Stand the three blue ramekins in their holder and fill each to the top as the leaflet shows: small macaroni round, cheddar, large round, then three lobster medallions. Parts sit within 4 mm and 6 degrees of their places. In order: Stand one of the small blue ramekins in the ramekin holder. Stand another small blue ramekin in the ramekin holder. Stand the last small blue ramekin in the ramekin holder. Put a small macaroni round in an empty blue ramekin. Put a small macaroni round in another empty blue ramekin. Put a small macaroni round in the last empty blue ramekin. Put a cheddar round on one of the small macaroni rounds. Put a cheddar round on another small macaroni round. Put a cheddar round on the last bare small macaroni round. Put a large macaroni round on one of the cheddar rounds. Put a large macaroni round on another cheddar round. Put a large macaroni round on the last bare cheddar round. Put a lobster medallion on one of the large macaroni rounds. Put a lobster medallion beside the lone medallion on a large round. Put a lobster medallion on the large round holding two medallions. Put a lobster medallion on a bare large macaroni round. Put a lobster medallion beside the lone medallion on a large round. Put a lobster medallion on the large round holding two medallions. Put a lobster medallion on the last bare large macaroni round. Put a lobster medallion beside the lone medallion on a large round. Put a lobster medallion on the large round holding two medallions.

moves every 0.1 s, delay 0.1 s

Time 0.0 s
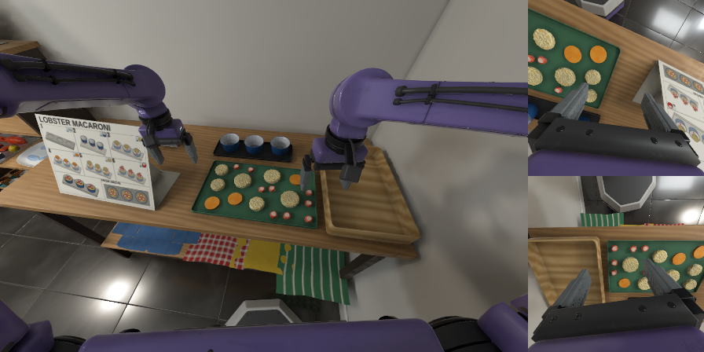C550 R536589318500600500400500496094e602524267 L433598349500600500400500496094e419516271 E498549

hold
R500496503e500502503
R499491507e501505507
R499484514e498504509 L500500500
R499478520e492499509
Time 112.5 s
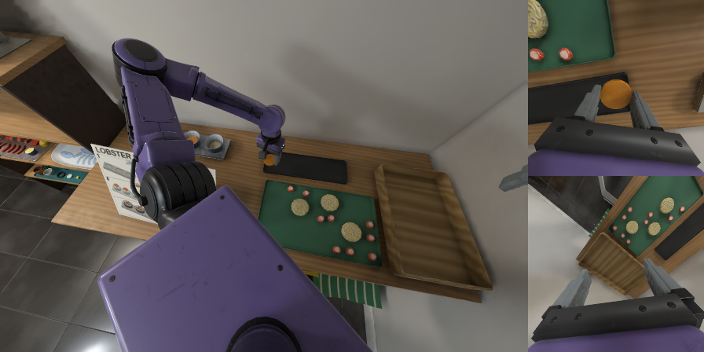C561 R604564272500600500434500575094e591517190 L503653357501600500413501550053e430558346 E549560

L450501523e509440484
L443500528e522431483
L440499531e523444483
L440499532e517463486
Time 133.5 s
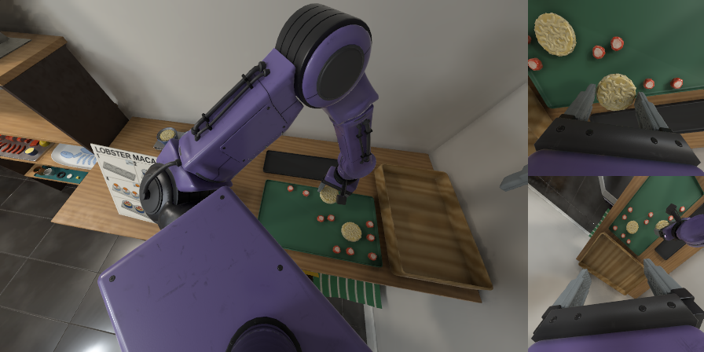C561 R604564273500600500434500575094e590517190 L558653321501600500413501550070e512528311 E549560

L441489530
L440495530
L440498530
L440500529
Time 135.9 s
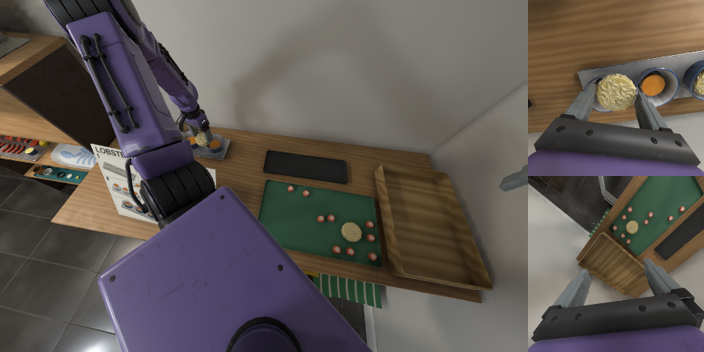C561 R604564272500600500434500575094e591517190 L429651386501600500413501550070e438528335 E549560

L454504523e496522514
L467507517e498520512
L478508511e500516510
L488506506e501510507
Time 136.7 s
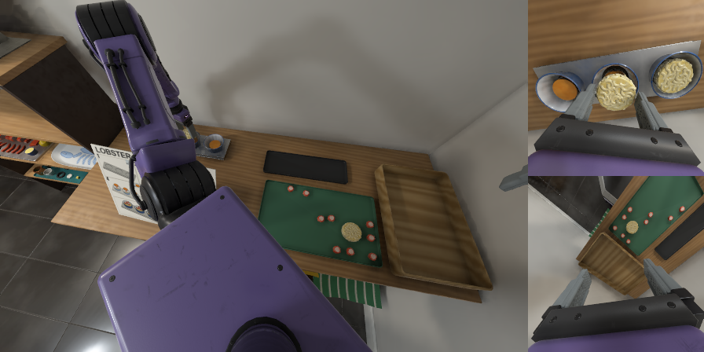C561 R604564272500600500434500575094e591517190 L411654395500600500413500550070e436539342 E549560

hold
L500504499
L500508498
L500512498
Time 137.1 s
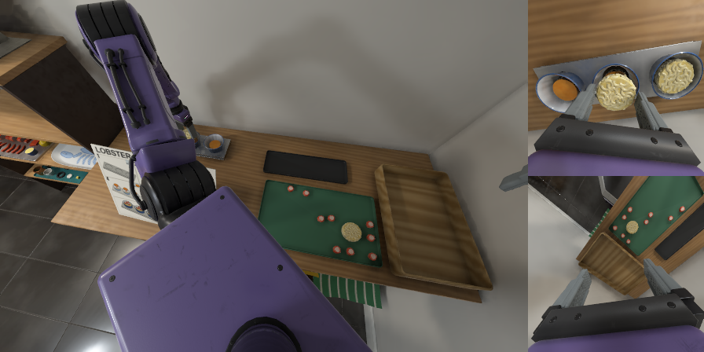C561 R604564272500600500434500575094e591517190 L411655395500600500413500550070e436539342 E549560

L500512498
L501511499
L501508499
L500505500
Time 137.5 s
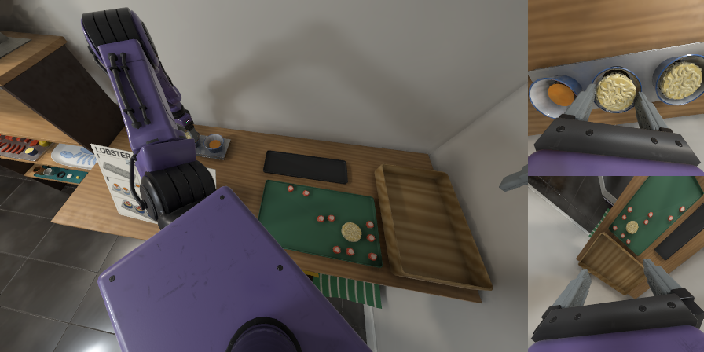C561 R604564272500600500434500575094e591517190 L411659394500600500413500550070e435542343 E549560

L500503499500500500510
L500501500500500500507
hold
hold
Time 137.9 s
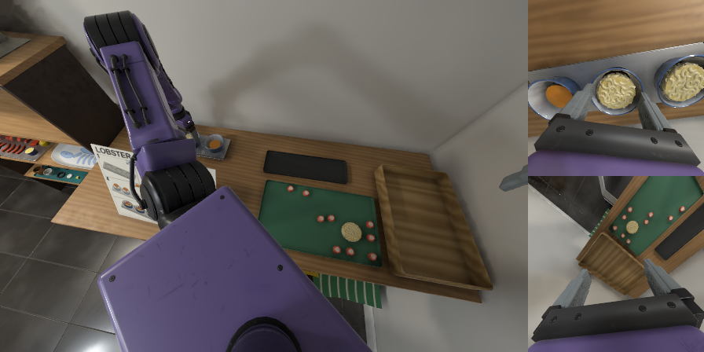C561 R604564272500600500434500575094e591517190 L411661394500600500413500550077e434543343 E549560

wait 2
L503492497
L509485494
L522481486500501500500
L535484478500502500500
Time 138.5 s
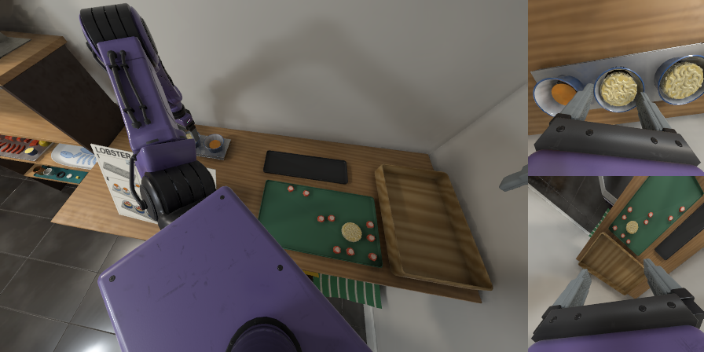C561 R604564272500600500434500575094e591517190 L414656392500600500414500550077e437538342 E549560

L547489471500504500500
L553493467500505500503
L555496465499505499500
L555498465499505499500
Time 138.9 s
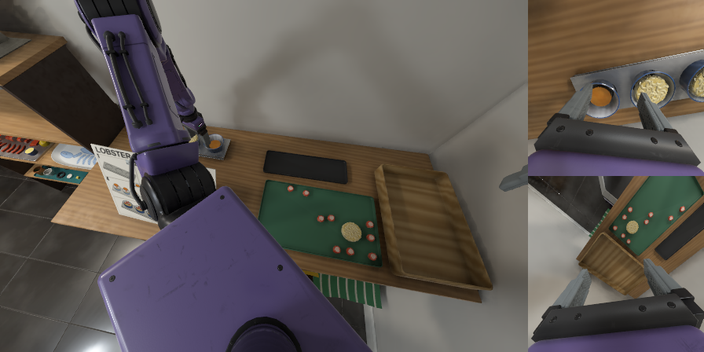C561 R604564272500600500434500575094e591517190 L432653381500600501416499555080e446527338 E549560

L555500465499505499500
L552500467499505500500
L536500477e513491494
Le492497495
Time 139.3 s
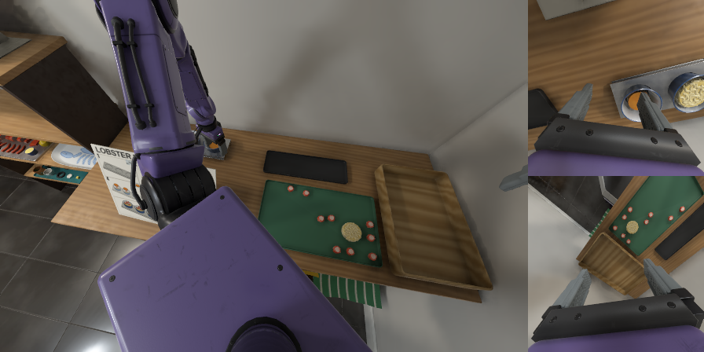C561 R604565272500600500434500575094e590517190 L451653369499600500420499560080e456522335 E549560

Le477501496
Le474502497
Le474503497
Le473504496
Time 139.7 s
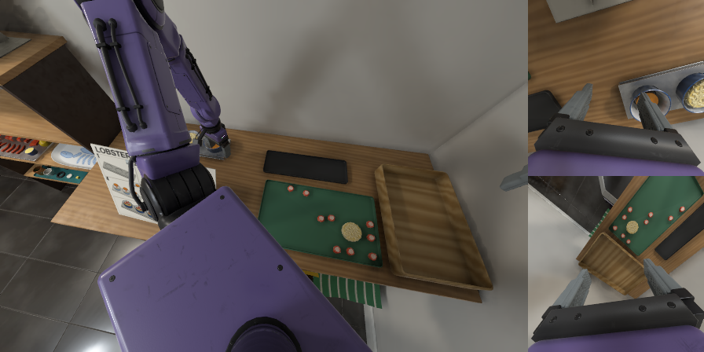C561 R604564272500600500434500575094e591517190 L452653369500600500420500560080e448522333 E549560

Le472505495
L505500497500501500504e479504496
L522500486501502500500e504497499
L541500475501504500500
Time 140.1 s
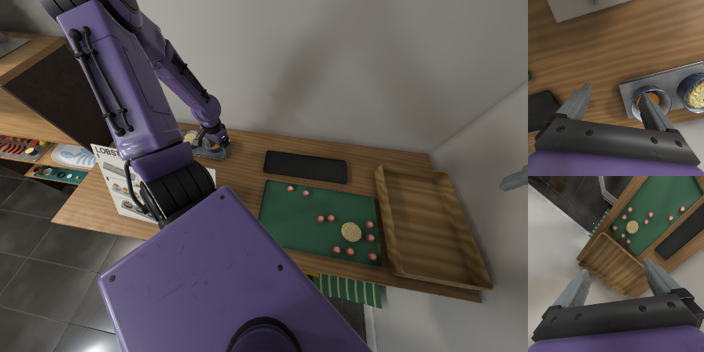C561 R604564272500600500434500575094e591517190 L455653367500600500420500560084e441523332 E549560

L553499468500505500500
L557499465500505500500
L557500465500505500500
L555500464500505500500
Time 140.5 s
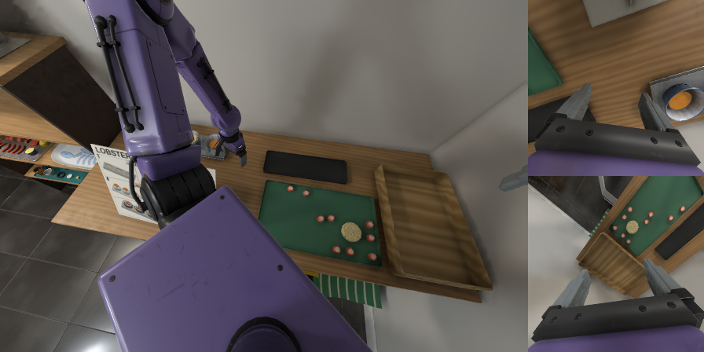C561 R604565272500600500434500575094e590517190 L472653357500600501424499565084e454520332 E549560

L554500464499505499500
L555500465499505499500
L556500465499505499500
L557500465500505499500
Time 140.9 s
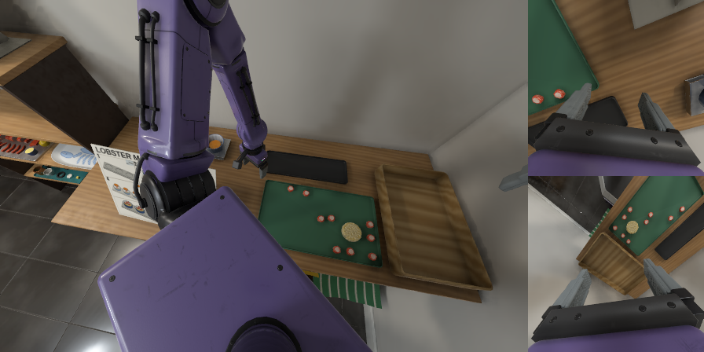C561 R604564272500600500434500575094e591517190 L492653344500600500428500569084e475517329 E549560

L557500465500505499500
L556500465500505499500
L556499465499505499500
L556499465499505499500
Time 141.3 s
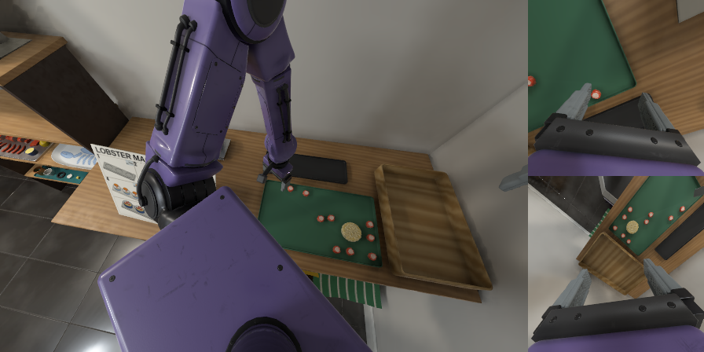C561 R604565272500600500434500575094e591517190 L515653329500600501433499574084e495518318 E549560

L557499465499505499500
L557500465500505499500
L557500465500505499500e525510480
L557500465500506499500e523512482
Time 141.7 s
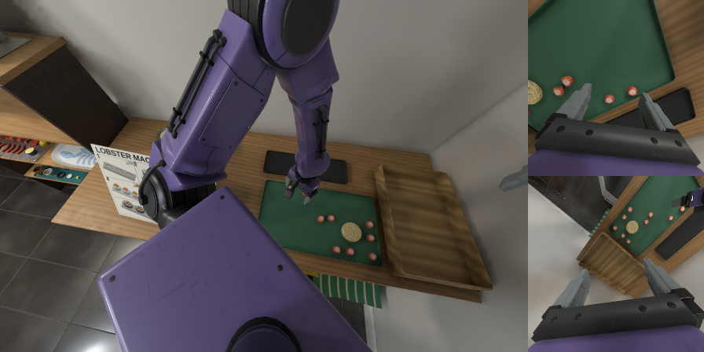C561 R604565272500600500434500575094e591517190 L536653316500600501438499578084e506520308 E549560

L557499466499506499500e522513483
L557499466499505499500e523515481
L556500465499505500500e523518483
L556502464500505500500e523522490
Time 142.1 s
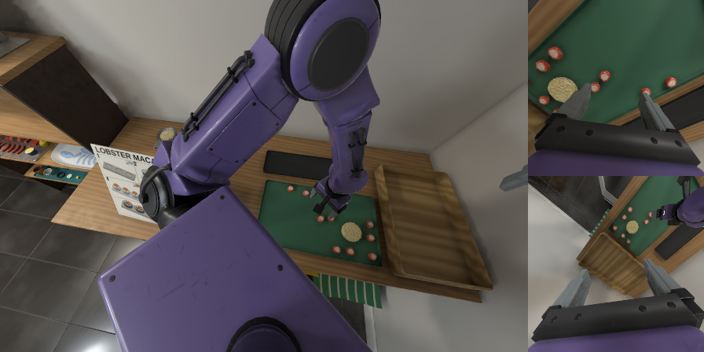C561 R604564272500600500434500575094e591517190 L557653303500600500444500583084e515526302 E549560

L555505465500505499500e522528499
L553510468500505499500e522534505
L545517473500504499500e522538506
L535521479500503499500e519538506
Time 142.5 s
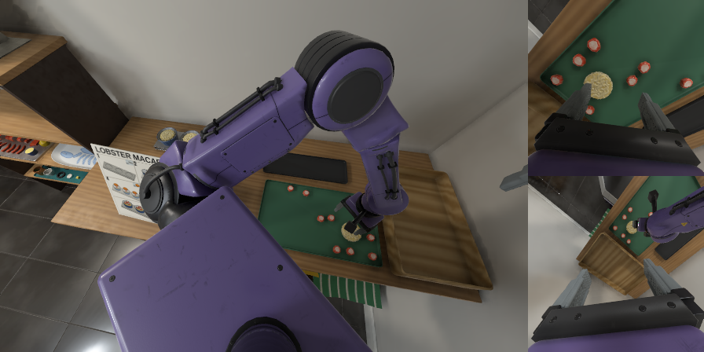C561 R604564272500600500434500575094e590517190 L576657291499600500449499586084e523538302 E549560

L521523487e514533507
L511521494e508525508
hold
L500505501
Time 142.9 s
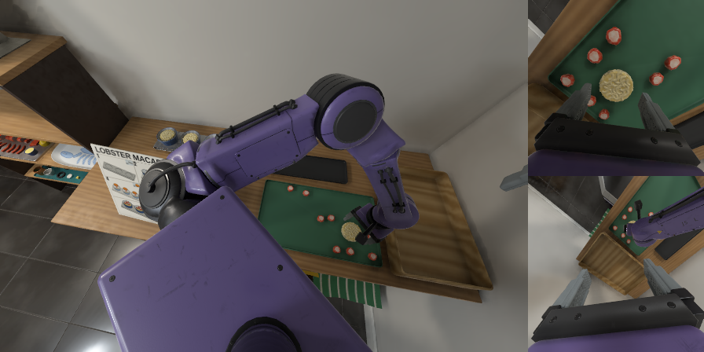C561 R604564272500600500434500575094e590517190 L582664287500600500450500587084e527547304 E549560

hold
hold
hold
L500505500
L500509500e502509504
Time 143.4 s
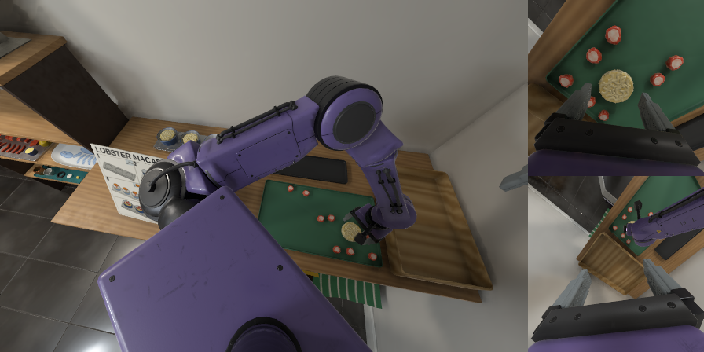C561 R604564273500600500434500575094e591517190 L582664287500600500450500587084e527548304 E549560

L499513499e502512506
L499512499e502512507
L499510499e502510504
L500508499e501509505
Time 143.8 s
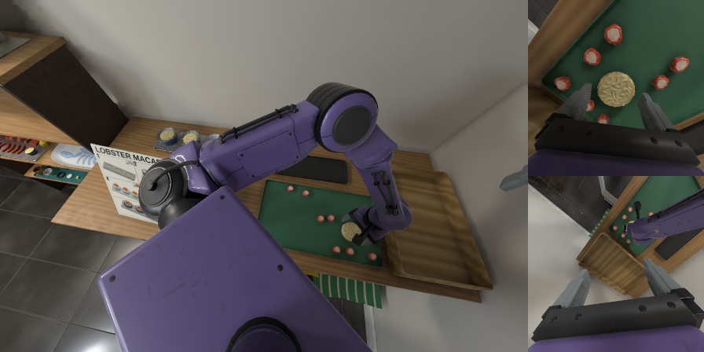C561 R604564272500600500434500575094e591517190 L582669287500600500450500587084e528553306 E549560

Le500507505
L500502500
hold
hold
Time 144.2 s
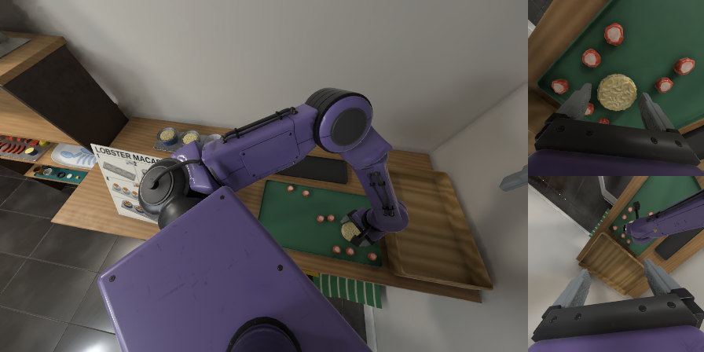C561 R604564272500600500434500575094e591517190 L582670287500600500450500587084e528554308 E549560

L500500500500500500480
hold
L500500500
hold
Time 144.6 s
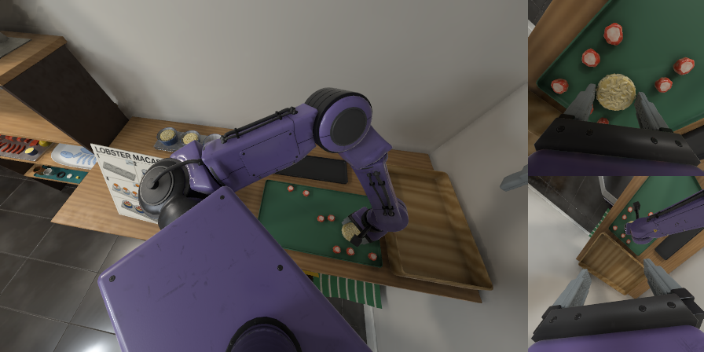C561 R604564272500600500434500575094e591517190 L582670287500600500450500587071e528554308 E549560

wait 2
L500490500e496497508
L499479501e492490513
L494466504e486478516
L487458510
L473461519
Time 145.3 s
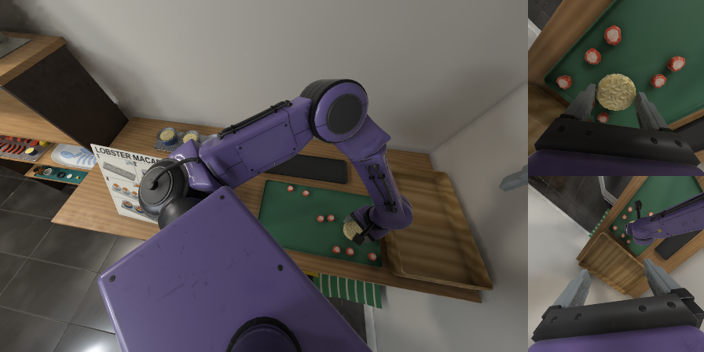C561 R604565272500600500434500575094e590517190 L581664287501600500450500587071e525551311 E549560

L460468528
L450480535
L447488538
L446495539
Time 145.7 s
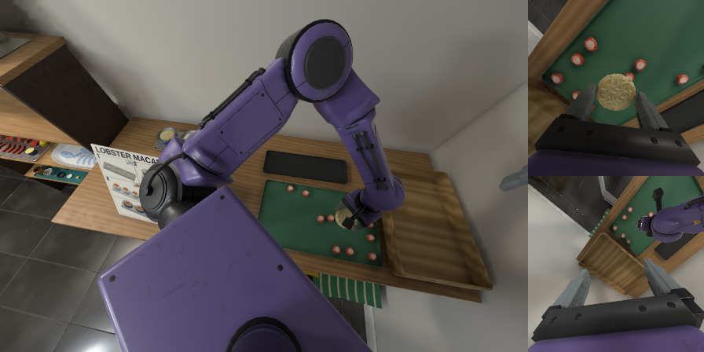C561 R604564273500600500434500575094e591517190 L569652297501600500450500587071e514536319 E549560

L445499539
L445500539
L445500539e459488522
L445500539e456491522
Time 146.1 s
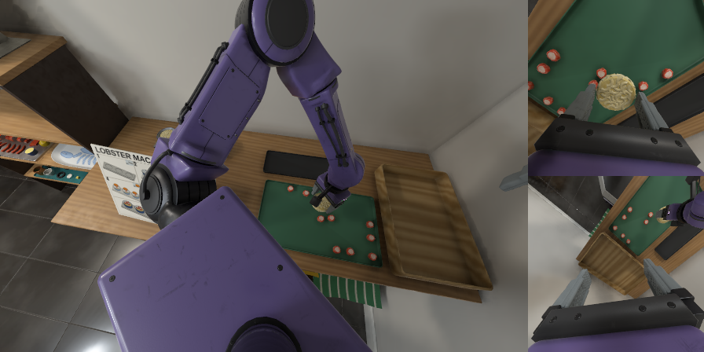C561 R604564272500600500434500575094e591517190 L549650311501600500450500587071e500528326 E549560

L445500539e454493520
L444501539e452494517
L445500539e449496515
L445500539e447499513
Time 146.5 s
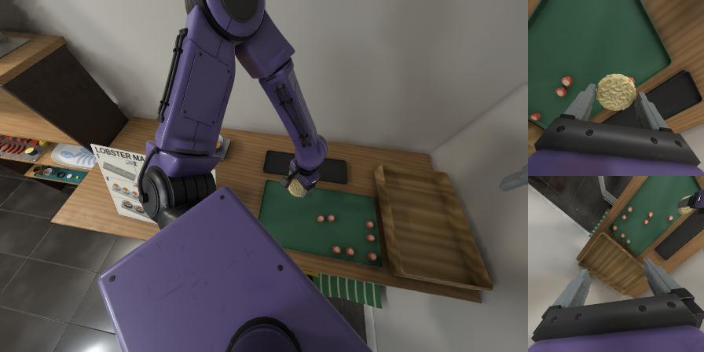C561 R604564272500600500434500575094e591517190 L526650327501600500450501587071e478525336 E549560

L445500539e445501510
L444500539e444503506
L444501539e444505502
L445500539e445506497
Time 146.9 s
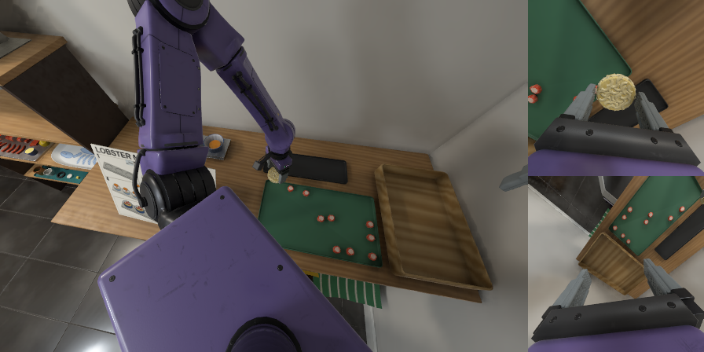C561 R604564272500600500434500575094e591517190 L509650340501600500450501587071e462525338 E549560

L445501538e456503492
L445500538500500501500e470497489
L445500539e483493488
L445499540e488494490
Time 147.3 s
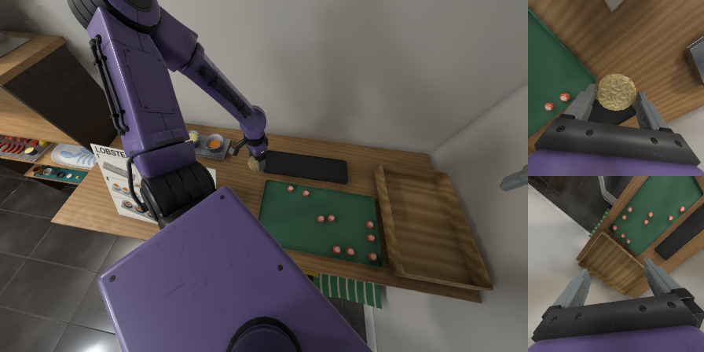C561 R604564272500600500434500575094e591517190 L489650354501600500450501587071e444527336 E549560

L444500540e490497492
L444500540e489500495
L444500540e489504498
L445500540e490507501
